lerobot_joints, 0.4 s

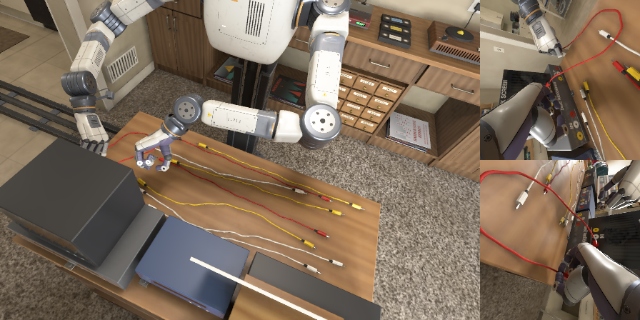R joints 14 55 -28 100 68 -43 -69, 547 -324 845, 50 -21 -84, 27 96 -7, 0, tips 19 38 106, 19 55 107, 6 46 63, -10 43 56, -22 42 50. L joints 64 16 -85 97 33 -58 -1, 557 -78 921, 51 18 -84, -22 97 8, 5, tips 18 -33 106, 18 -62 108, 6 -43 74, -10 -40 66, -21 -39 59. Torso joints 750. Camera 900 251 1572, -60 -15 -79, -36 93 10
{"right_j1.pos": 13.7, "right_j2.pos": 55.4, "right_j3.pos": -28.0, "right_j4.pos": 99.7, "right_j5.pos": 67.7, "right_j6.pos": -42.9, "right_j7.pos": -68.5, "right_grip.pos": 0, "right_thumb_x.pos": 18.7, "right_thumb_y.pos": 37.6, "right_thumb_z.pos": 105.7, "right_index_x.pos": 18.8, "right_index_y.pos": 54.5, "right_index_z.pos": 107.2, "right_middle_x.pos": 6.5, "right_middle_y.pos": 45.5, "right_middle_z.pos": 62.8, "right_ring_x.pos": -10.1, "right_ring_y.pos": 43.3, "right_ring_z.pos": 55.7, "right_little_x.pos": -22.1, "right_little_y.pos": 41.8, "right_little_z.pos": 50.4, "left_j1.pos": 64.3, "left_j2.pos": 16.4, "left_j3.pos": -85.1, "left_j4.pos": 96.8, "left_j5.pos": 33.3, "left_j6.pos": -57.9, "left_j7.pos": -0.9, "left_grip.pos": 5, "left_thumb_x.pos": 17.5, "left_thumb_y.pos": -32.6, "left_thumb_z.pos": 106.1, "left_index_x.pos": 17.9, "left_index_y.pos": -62.0, "left_index_z.pos": 108.1, "left_middle_x.pos": 5.8, "left_middle_y.pos": -43.3, "left_middle_z.pos": 73.7, "left_ring_x.pos": -9.8, "left_ring_y.pos": -40.1, "left_ring_z.pos": 66.0, "left_little_x.pos": -21.5, "left_little_y.pos": -38.7, "left_little_z.pos": 59.3, "t1.pos": 750.0}

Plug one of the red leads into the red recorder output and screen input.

{"right_j1.pos": 6.1, "right_j2.pos": 58.5, "right_j3.pos": -23.9, "right_j4.pos": 107.0, "right_j5.pos": 56.3, "right_j6.pos": -39.7, "right_j7.pos": -50.7, "right_grip.pos": 0, "right_thumb_x.pos": 18.3, "right_thumb_y.pos": 42.6, "right_thumb_z.pos": 103.6, "right_index_x.pos": 20.0, "right_index_y.pos": 48.3, "right_index_z.pos": 103.4, "right_middle_x.pos": 6.4, "right_middle_y.pos": 45.4, "right_middle_z.pos": 62.4, "right_ring_x.pos": -10.2, "right_ring_y.pos": 43.5, "right_ring_z.pos": 55.6, "right_little_x.pos": -21.6, "right_little_y.pos": 41.4, "right_little_z.pos": 50.7, "left_j1.pos": 59.2, "left_j2.pos": 31.4, "left_j3.pos": -82.7, "left_j4.pos": 110.9, "left_j5.pos": 25.1, "left_j6.pos": -63.7, "left_j7.pos": 9.5, "left_grip.pos": 5, "left_thumb_x.pos": 17.7, "left_thumb_y.pos": -32.9, "left_thumb_z.pos": 106.7, "left_index_x.pos": 17.5, "left_index_y.pos": -61.6, "left_index_z.pos": 107.5, "left_middle_x.pos": 5.7, "left_middle_y.pos": -43.5, "left_middle_z.pos": 74.1, "left_ring_x.pos": -9.9, "left_ring_y.pos": -40.1, "left_ring_z.pos": 65.7, "left_little_x.pos": -21.1, "left_little_y.pos": -38.8, "left_little_z.pos": 59.0, "t1.pos": 751.0}
